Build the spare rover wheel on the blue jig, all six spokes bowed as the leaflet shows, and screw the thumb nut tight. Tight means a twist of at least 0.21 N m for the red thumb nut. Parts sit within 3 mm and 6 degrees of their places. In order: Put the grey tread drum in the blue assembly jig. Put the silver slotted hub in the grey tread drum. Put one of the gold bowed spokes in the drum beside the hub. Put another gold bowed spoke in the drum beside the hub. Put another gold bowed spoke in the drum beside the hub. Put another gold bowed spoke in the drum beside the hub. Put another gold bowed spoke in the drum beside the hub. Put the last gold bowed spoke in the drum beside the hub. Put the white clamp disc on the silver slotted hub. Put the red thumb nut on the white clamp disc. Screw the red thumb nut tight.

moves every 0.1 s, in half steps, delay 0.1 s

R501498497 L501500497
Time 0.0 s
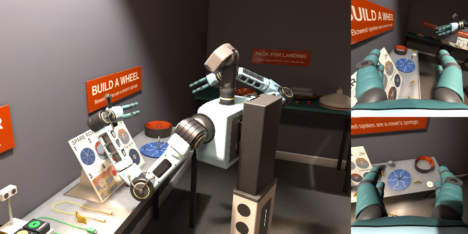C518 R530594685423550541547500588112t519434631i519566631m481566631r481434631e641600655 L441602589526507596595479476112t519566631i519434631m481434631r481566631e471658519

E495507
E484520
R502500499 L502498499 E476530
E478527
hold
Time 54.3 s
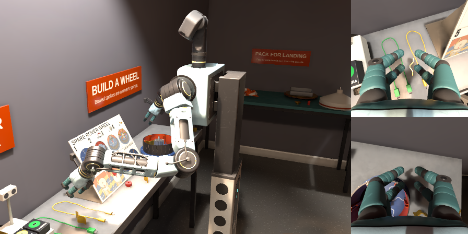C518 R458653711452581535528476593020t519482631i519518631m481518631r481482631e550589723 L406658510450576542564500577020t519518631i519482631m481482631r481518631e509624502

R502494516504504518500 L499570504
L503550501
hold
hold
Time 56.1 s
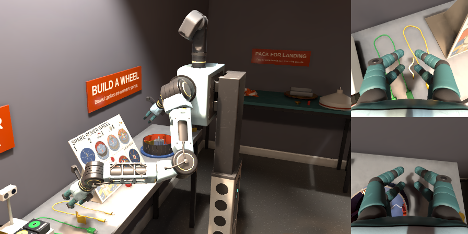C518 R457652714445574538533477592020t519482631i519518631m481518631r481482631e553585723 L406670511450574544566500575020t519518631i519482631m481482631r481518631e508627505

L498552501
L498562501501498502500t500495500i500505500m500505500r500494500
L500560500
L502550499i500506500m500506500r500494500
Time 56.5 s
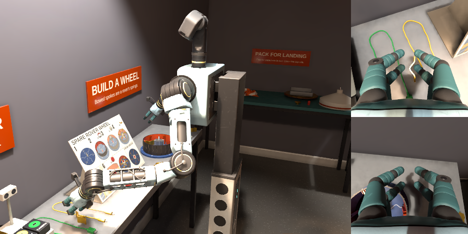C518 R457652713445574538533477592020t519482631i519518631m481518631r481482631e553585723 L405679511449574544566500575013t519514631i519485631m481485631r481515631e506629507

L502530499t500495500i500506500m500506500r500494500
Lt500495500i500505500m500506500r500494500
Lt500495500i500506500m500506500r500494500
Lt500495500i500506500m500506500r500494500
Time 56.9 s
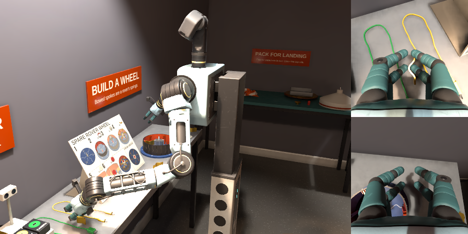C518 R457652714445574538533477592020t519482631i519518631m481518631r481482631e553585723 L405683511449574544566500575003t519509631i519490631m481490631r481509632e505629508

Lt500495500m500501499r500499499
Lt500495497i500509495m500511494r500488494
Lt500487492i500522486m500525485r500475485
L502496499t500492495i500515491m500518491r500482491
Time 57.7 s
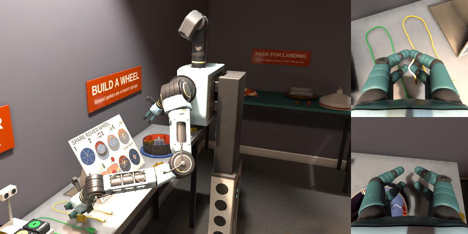C518 R457652714445574538533477592020t519482631i519518631m481518631r481482631e553585723 L405680511449574544566500576000t519507630i519494630m481491631r481508631e506629508

L502440499
L502448499
L502464499
hold
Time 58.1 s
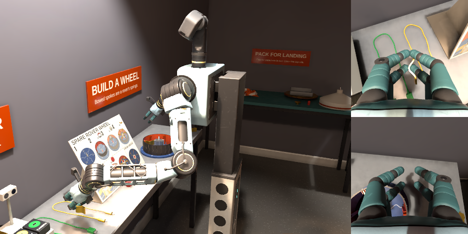C518 R457652714445574538533477592020t519482631i519518631m481518631r481482631e553585723 L405671511449574544565500576000t519507630i519494630m481491631r481508631e507627505

hold
Lt500498500i500503499
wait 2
L503482501
L502460499497500499500
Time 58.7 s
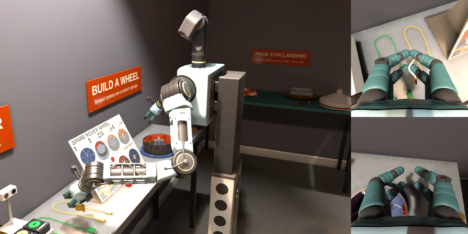C518 R457652714445574538533477592020t519482631i519518631m481518631r481482631e553585723 L405669511449574544566500575000t519507631i519493630m481491631r481508631e508627505

L504434499495498498500
L505422496490494497500
L506434494484484497500
L509456490478478497500
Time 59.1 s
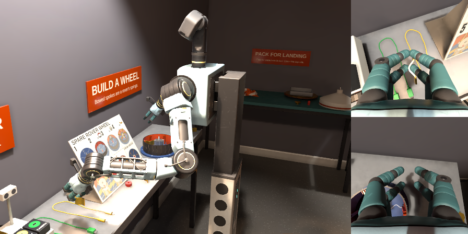C518 R457652713445574538533477592020t519482631i519518631m481518631r481482631e553585723 L405661511449576541565501576000t519507631i519493630m481491631r481508631e508625503

L511476488472472499500e525490493
L511486488470470500500
L511490488471470502500
L511490488472470504500
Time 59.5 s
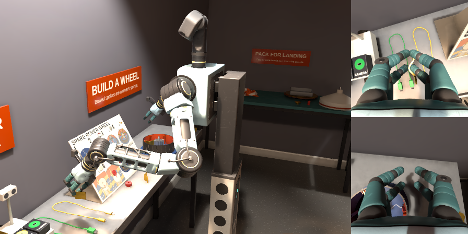C518 R457652714445574538533477592020t519482631i519518631m481518631r481482631e553586723 L407655509446581522553513584000t519507631i519493630m481491631r481508631e512623501

L511490488472470506500
L511490488472468506500
L511490488473468507500
L511492488472470510500
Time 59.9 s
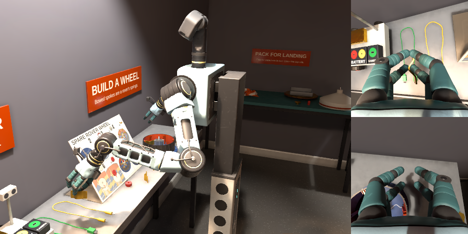C518 R457652714445574538533477592020t519482631i519518631m481518631r481482631e553585723 L408654506442581498537528589000t519507631i519493630m481491631r481508631e515624503

L511492488474472511500
L509494488478476510500
L506494492486484507500
hold
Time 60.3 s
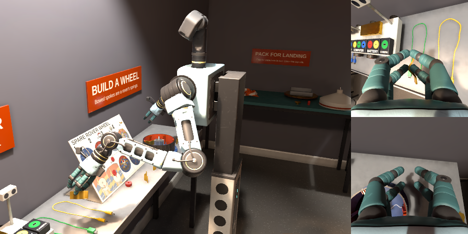C518 R457652714445574538533477592020t519482631i519518631m481518631r481482631e553585723 L410652504440576476519543588000t519507631i519493630m481491631r481508631e517627508

hold
hold
hold
B499497500
B497489500
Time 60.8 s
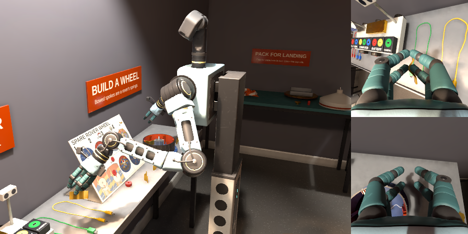C518 R457652714445574538533477592020t519482631i519518631m481518631r481482631e553585723 L410652503439574471516546587000t519507631i519493630m481491631r481508631e517627509

B495477500
B492465500
B489455500
B487447500
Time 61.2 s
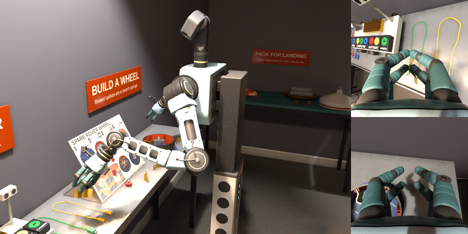C518 R461652720445574538533477592020t519482631i519518631m481518631r481482631e558585731 L414652509440575472516546587000t519507631i519493630m481491631r481508631e522627516

B486441500
B485438500
B485438500
B486441500
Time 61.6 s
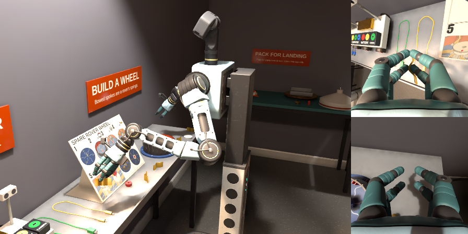C518 R477652744445574538533477592020t519482631i519518631m481518631r481482631e575585757 L430652534439574472516546587000t519507631i519493630m481491631r481508631e539627542

B487445500
B489452500
L501502496 B491462500
B494473500
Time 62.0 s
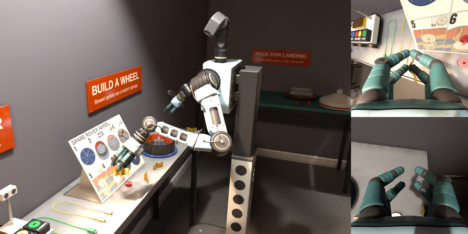C518 R489652762445574538533478592020t519482631i519518631m481518631r481482631e584585771 L441651551439574471516547587000t519507631i519493630m481491631r481508631e548627556

B496485500
hold
hold
hold
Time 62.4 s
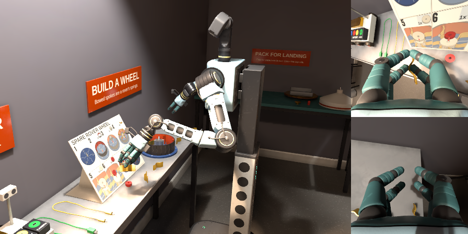C518 R493652768445574538533477592020t519482631i519518631m481518631r481482631e588586778 L445652557439574471516546587000t519507631i519493630m481491631r481508631e552627563

hold
hold
hold
hold
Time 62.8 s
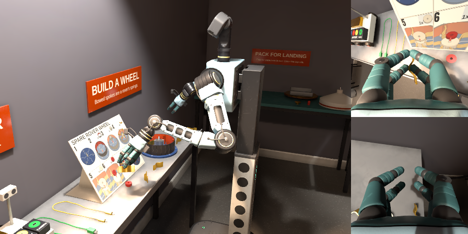C518 R492652768445574538533477592020t519482631i519518631m481518631r481482631e588585777 L445652557439574472516546587000t519507631i519493630m481491631r481508631e552627563

hold
L503500514502502499500
L506502534503506497500
L511502566506510494500
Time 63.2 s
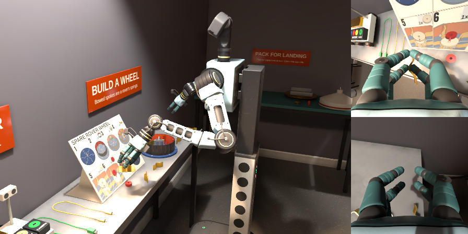C518 R492652768445574538533477592020t519482631i519518631m481518631r481482631e588585777 L445652558439574472516546587000t519507631i519493630m481491631r481508631e552627563

L514504593509514490500
L515504614511516490500e482512510
L516506624513518489500e478512510
L517506627513520489500
